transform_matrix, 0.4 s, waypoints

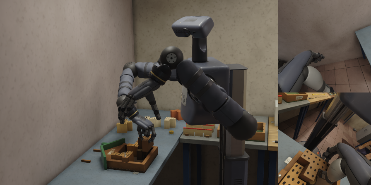R 298 -98 119, -2 -5 -100, -93 36 0, 25, tips 15 24 124, 23 65 125, 6 64 125, -10 43 56, -22 42 51. L 354 495 427, 0 0 -100, -100 0 0, 96, tips 15 12 123, 21 -106 124, 4 -106 125, -13 -107 122, -28 -104 102. Base. Camera 410 1638 797, -5 -97 -24, -100 6 -4
right matrix: -0.355 -0.935 -0.016 0.298 -0.934 0.355 -0.049 -0.098 0.051 -0.003 -0.999 0.119; gripper: 0.025; thumb: 0.015 0.024 0.124; index: 0.023 0.065 0.125; middle: 0.006 0.064 0.125; ring: -0.010 0.043 0.056; little: -0.022 0.042 0.051
left matrix: -0.001 -1.000 0.000 0.354 -1.000 0.001 0.000 0.495 0.000 0.000 -1.000 0.427; gripper: 0.096; thumb: 0.015 0.012 0.123; index: 0.021 -0.106 0.124; middle: 0.004 -0.106 0.125; ring: -0.013 -0.107 0.122; little: -0.028 -0.104 0.102
base: 0.000 0.000 0.000

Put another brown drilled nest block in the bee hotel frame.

right matrix: -0.355 -0.935 -0.016 0.301 -0.933 0.355 -0.050 -0.098 0.052 -0.003 -0.999 0.109; gripper: 0.011; thumb: 0.017 0.049 0.117; index: 0.022 0.052 0.121; middle: 0.005 0.053 0.120; little: -0.022 0.042 0.050
